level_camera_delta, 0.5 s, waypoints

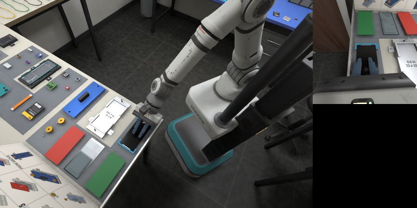R -32 667 263, -40 76 -52, -86 -10 51, 20. Base. Camera 700, 6 85 52, 100 -7 0

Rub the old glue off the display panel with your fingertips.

R524493561486448492507 B500500500
